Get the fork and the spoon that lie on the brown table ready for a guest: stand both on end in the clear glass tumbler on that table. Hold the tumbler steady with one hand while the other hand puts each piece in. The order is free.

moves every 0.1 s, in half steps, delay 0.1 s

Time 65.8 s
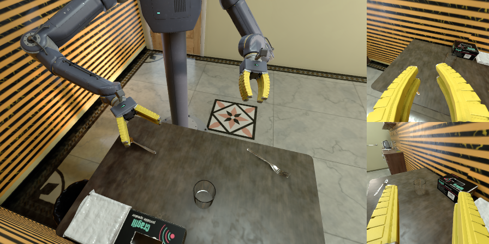C548 R469632351563521425422510438110e359587429 L566622380499542409402484493036e606640497

R588568468505508510500 L530602470523470490500e436536478
R586566464505508510500 L530600466524470494500e436530472
R586566462505508512500 L530600464524470494500e438524468
R583564456503508512500 L532598464524472496500e441518462
R579564454503508510500 L531594462524472496500e443512458
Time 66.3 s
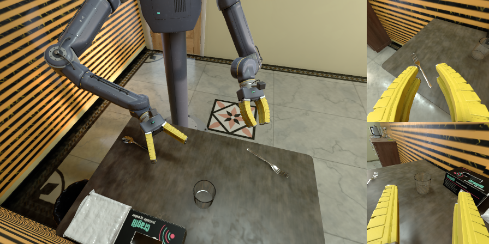C548 R491649342556529422418504443110e386594416 L574648371524559423406494466036e591648489

R571560453505508510500 L529584462520474499500e451506455
R559552456505506508500 L524570464518480501500e459500457
R544538463502504506500 L518550475514484501500
R528528474502504504500 L513532481508490501500
R513514485 L505516492
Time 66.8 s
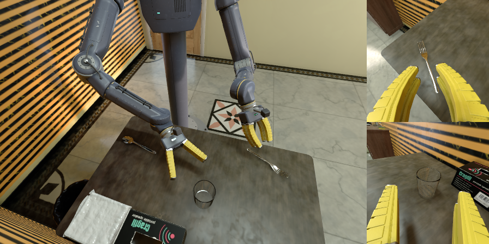C548 R505661331550533420415500447110e408600412 L580664363536569437413500450036e581648480

L504506498502498500500
hold
R498500500
R500502498
R503506492 L504504494
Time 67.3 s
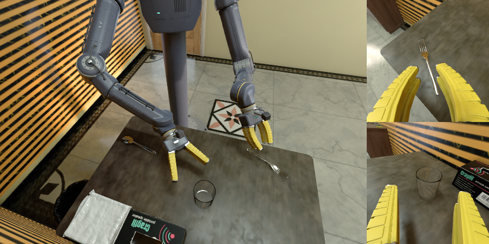C548 R506662331550534420415500447110e409600412 L581665363537570438414500449036e581648479

R511510483 L507512485
R520518469 L514522473
R527524456 L520532465
R534530443 L521538460498502500500
R538530439500500500461 L517544463
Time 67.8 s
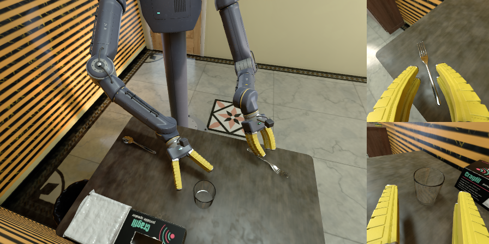C548 R512667321550534420415500447110e421605414 L584672356537569438414500449036e583645475

R534526445 L514540471
R527520454 L509534481
R518512469 L505524492
R511510481 L504514496
R503506492 L500506500
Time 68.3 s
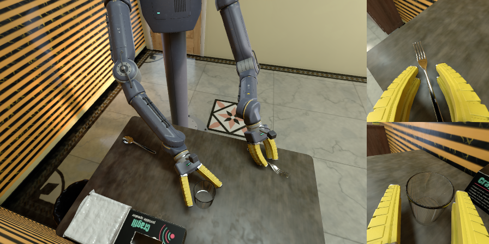C548 R518672311550534420415500447091e442612419 L587679351536569438414500450036e583643472

L500504500
R500500498
hold
hold
R500500500500500500493
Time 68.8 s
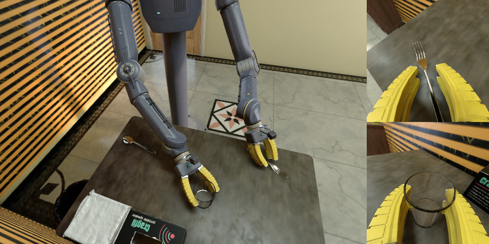C548 R518672311550534420415500447072e443613420 L587679351536569437413500450036e584643472

R500500500500500500504
hold
hold
L500504500500500500490
L500504500500500500490
L500504500500500500490
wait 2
L498504500500500500472
hold
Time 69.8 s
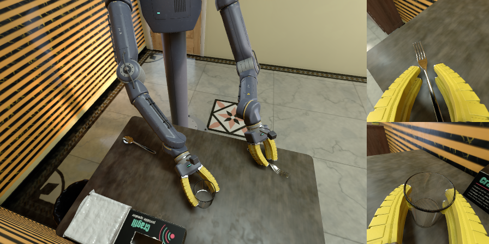C548 R518672311550534420415500447072e443613420 L587679351536569437414500450026e583643472

hold
hold
hold
hold
L500506500
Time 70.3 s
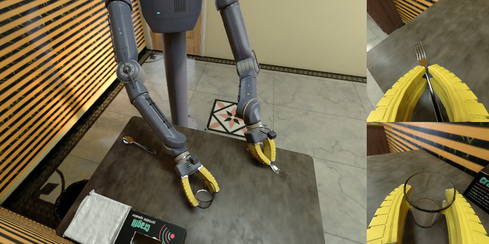C548 R518672311550534420415500447072e443613420 L587678351537569437414500450000e583643472

hold
hold
hold
hold
L500502502500500500529
L502498500500498500500
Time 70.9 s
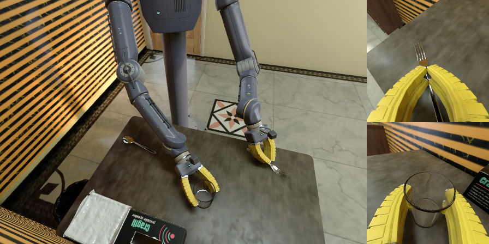C548 R518672311550534420415500447072e443613420 L587678351536569437414500450000e583643472

L504492498500492500500
L508490493500486500500
L511494489500480500500
L515500489500478500500
L511508491500482500500
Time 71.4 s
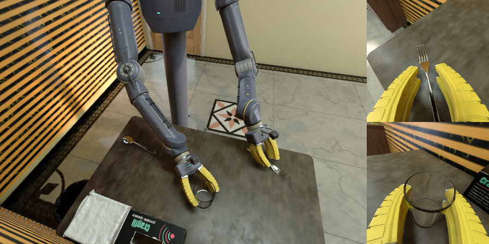C548 R518672311550534420415500447072e443613420 L589677349543569442420500440036e578643468

L508516493500488500500
L504518498
L500514498500498500500
hold
hold
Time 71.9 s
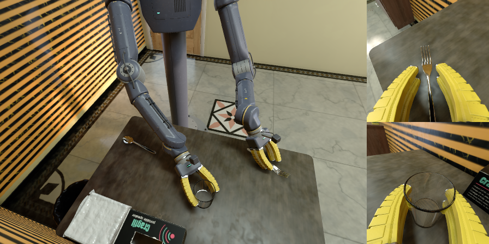C548 R518672311550534420415500447072e443613420 L590679348547569445424500435036e576642466

L500510500500500500490
L500510500500500500490
L500510500500500502490
hold
hold
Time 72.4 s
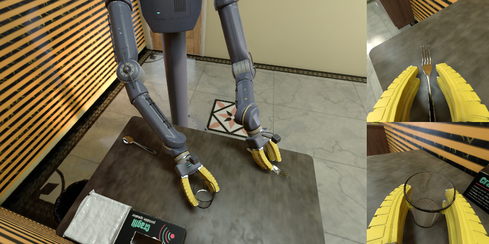C548 R518672311550534420415500447072e443613420 L590679348547569445424500435034e576642466

L498510502500500500490
L498510502500500500490
L498510502500500500490
L498510500500500500490
L498510500502500500492
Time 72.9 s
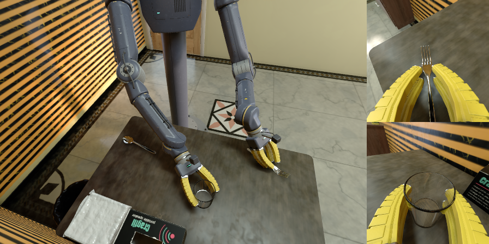C548 R518672311550534420415500447072e443613420 L590679348547569445424500435014e576642466

L498510502502500500494
hold
hold
hold
hold
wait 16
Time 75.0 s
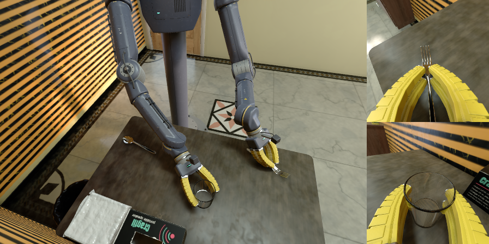C548 R518672311550534420415500447072e443613420 L590679348547569446425500434005e576642465

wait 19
L500508502
R500496500500498500500 L500502504500500502500
R498492502500496500500 L498492506
R496488506500490500500 L494474506494498506500
R495486512500484500500 L488452503489496515500
R491488521500476500500 L478438500484494527500
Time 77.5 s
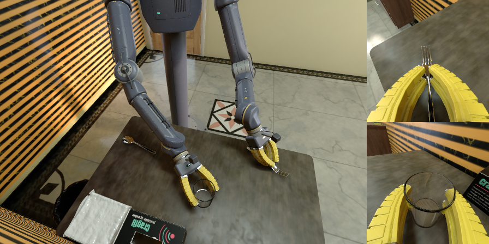C548 R518671312554534423418500443072e438612419 L589676349545569444425496434005e576643467

R488490525500470500500 L467428492479490538500
R484494527500468500500 L455428487477486548500
R484500527500468500500 L444430480478486556500
R486506523500472498500 L434438477482484559500
R491510519500476498500 L430442475486484561500e434496469
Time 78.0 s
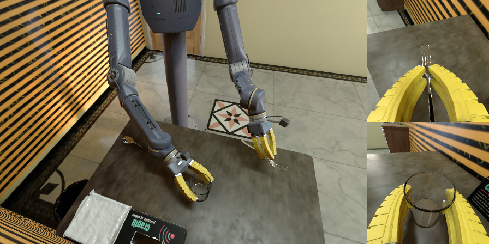C548 R514670318572535439435500424072e430621424 L579658346523572435442456431005e568644465

R497512512500484500500 L424448473492482563500
R496510504500492500500 L422452473496482562500
R500508502 L420456472504482560500
L418462472510482559500
L414462472514482557500
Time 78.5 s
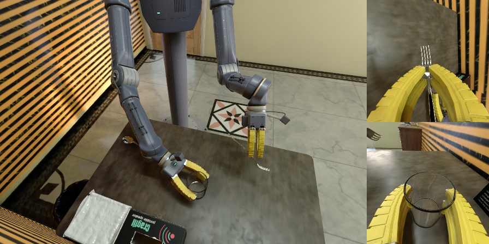C548 R513672320578534447443501418072e433621425 L559646339493574433487433427005e549639453

L416466474518482557500e424452443
L416466472524480554500
L414468470530480552500
L414472472533480546500
L412476472537480544500e464432448
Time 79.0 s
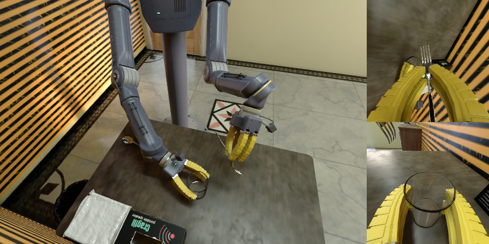C548 R513672320577534447443501418072e433621425 L537637331466576445530453417005e532624438

L412484472541480539500e483432451
L418490474543478537500
L426498477540480529500
L436504480536484524500
L457506485527488516500
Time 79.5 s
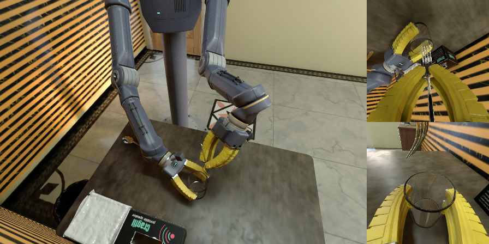C548 R513672320577534447443501418072e433621425 L515634324449578465554498416005e529606426

L473506490519490509500
L488504495510494503500
hold
L502500500
L500500500498500500500
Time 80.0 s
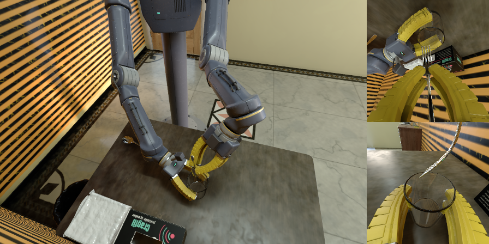C548 R513672320577534447443501418072e433621425 L510635322446579472559511420005e530601424

L500500500
hold
hold
L500508500
L498518498
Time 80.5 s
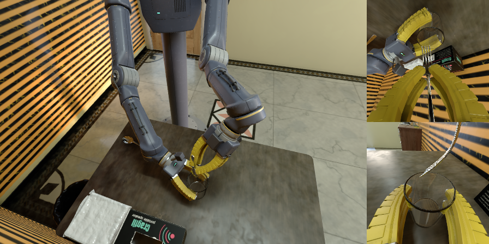C548 R513672320577534447443500418072e433621425 L510636322446579471559511420005e530602424

L498534498
L496546498
L496560498
L496566496
L498562498
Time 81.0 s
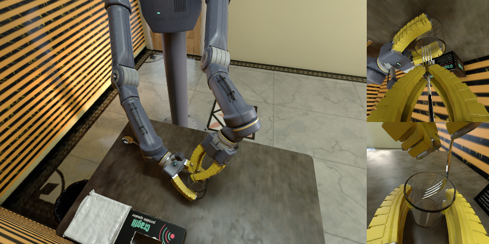C548 R513672320577534447443501418072e433621425 L509649322446579471558511420005e533603424

L500552500
L500538500
L500526500500500500512
L500512500
hold
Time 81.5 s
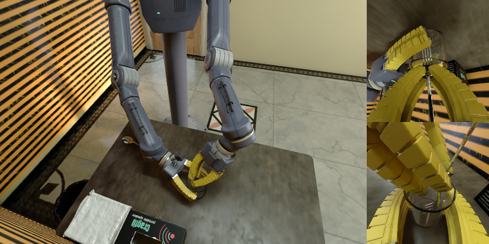C548 R513672320577534447443500418072e433621425 L509658322445579471558511420009e535603424

R500500500500500500500
hold
L500502500
hold
hold
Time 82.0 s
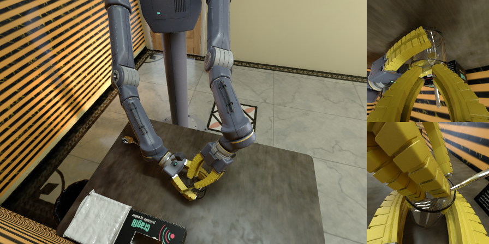C548 R513672320577534447443500418072e433621425 L509658322445579471558511420019e535604424

hold
R500502498500500500534 L508492503
L517484509
R500502500 L529474518
L540466525498502500540
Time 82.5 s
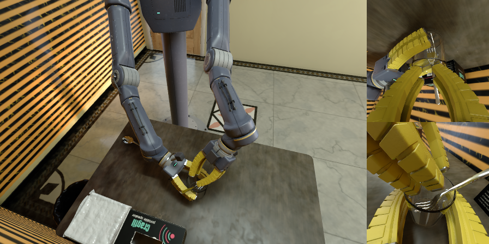C548 R513672320577534447443500418074e433621425 L512655324446579471559511420019e534607426

L546460529494506498540
R500498500 L544462529488512497540
R490494503 L534470528477518494540
R481490511 L522482525469524492540
R467482522 L510494521461530489540
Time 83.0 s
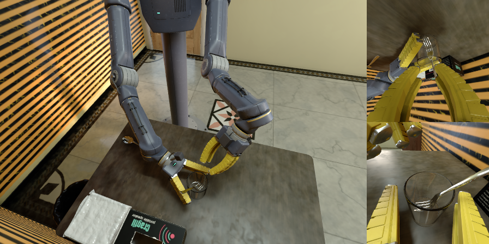C548 R511671321577534446443500418110e429622425 L522647331445576465549495413042e532618433

R454474533500500500460 L503502518457534485540
R437466545500498502460 L499506518455534481540
R428464553502496502460 L495508518452532479540
R420464558504496506500e355436490 L495512518452530477540e497552548
R416468562507494508500e363410486 L493512517454530475530
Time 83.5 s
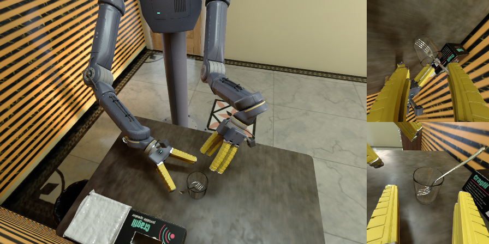C548 R496664332577537447443500418105e396616425 L522648336446569451518453414093e533631445

R410472564507492512460 L493512515454528473500
R411476568509492511460 L493512515454526471500
R409480569509492513460 L493514517454526467500
R407484569511492513467 L493514515453524465500
R409486569509492513500 L493516515455524463500e510538551
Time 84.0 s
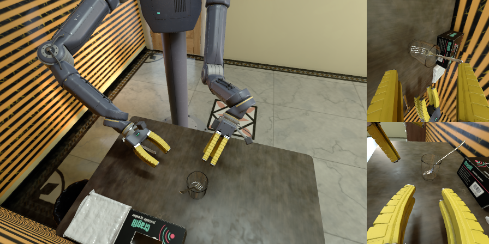C548 R471659349575548454447500415040e368587422 L520651340452561437481423440110e535642458

R411488570509492513500 L493514513457522461500
R411490570509492513500 L491514511457520459500
R409492571507492514500e425456549 L491516511457520457500
R411498568507492514500e430464555 L493516511459518453500
R413504568507492516500e436474559 L493516511460516451500
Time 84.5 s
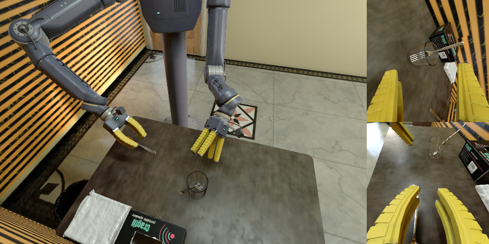C548 R447657367571559461452500412035e349572433 L518655342461552424442422477110e540650470

R422516564507492516500e446488554 L493516509462516450500
R434528555507492514500e459496545 L490518507464514448500
R455534541507492512500e478502528 L492520503466512446500
R470534530505494510500 L490518503468510444500
R485526517 L494518498470510442500e539504511
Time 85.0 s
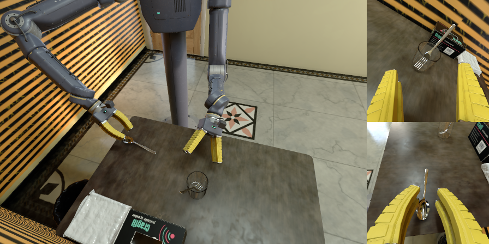C548 R432664381566568469457500410035e340571442 L515659344474542413410456506110e544654478

R492518507502498504500 L494516494472508444500e554498500
R498508502 L495512492477506452500e538496495
L496510494483504461500e520496495
L496506496490504475500e516496493
L500504496495502484500e516496493
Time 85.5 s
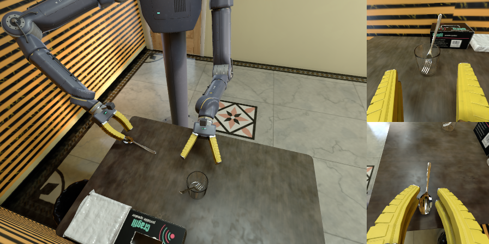C548 R431666382565570470458500409035e340572442 L514663343484535407401497516110e553654478

Le510498495
hold
hold
R506506496 L499504490
R514514493 L496510478
R525524488500502500500 L495518462
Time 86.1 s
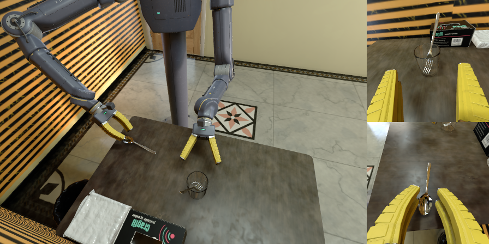C548 R432667381565570470458500409035e341572441 L514663341485534407401500516110e553653475

R531534486 L493524450
R535542484500502500500 L492528436
R531544486500502500500 L487530431500500500461
R523538490 L488526437
R512530493 L490522449
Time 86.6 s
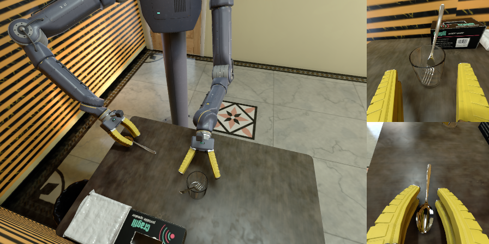C548 R440676378565569469457500410035e350577433 L512670326485534407401500516110e548645461

R504520496 L494514464
R502512498 L496508478
L499504490
hold
L500500498
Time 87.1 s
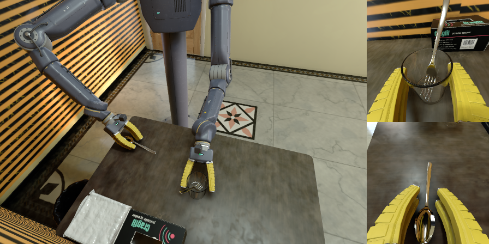C548 R441679377565570469456500410035e351580433 L511673319485534407401500516074e545641456

hold
hold
L500500500500500500494
hold
hold
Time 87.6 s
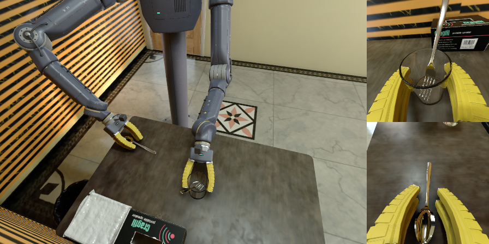C548 R441679377565570469456500410035e351579433 L511673319485534407401500516072e545641456

R502500498
R502494498500500500490
R502494500500500500490
R502496502500500500464
hold
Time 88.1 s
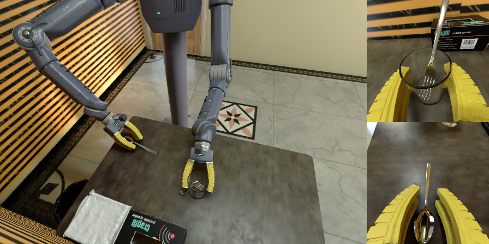C548 R441678377564570469456500410027e352577431 L511673319485534407401500516071e545641456

R500498500
hold
hold
hold
hold
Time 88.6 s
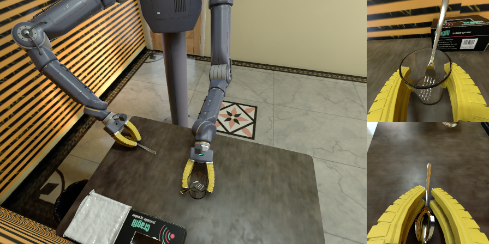C548 R441678377564570469456500410004e352577431 L511673319485534407401500516071e545641456

hold
R500500500
R500494502
R502484502498498500500
R504470502494494502500
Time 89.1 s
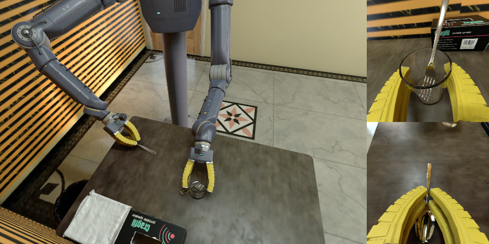C548 R441677377564570469456500410002e352575430 L511673319485534407401500516071e545641456

R506456500490488505500
R510442495483478509500e514428475
R515436491475470514500e522422470
R527436482467462518500e534422468
R532438476463456521500e538432469
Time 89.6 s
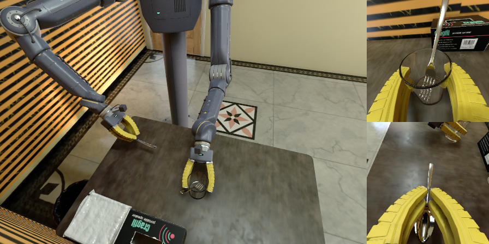C548 R443664376565570469473483405002e357557424 L511673319485534407401500516071e545641456

R538442467461454523500e540442471
R542446465461454523500e531462480
R546452463461454521500e508502495
R545454459459454519500e488538507
R545458457461456519500e490552507
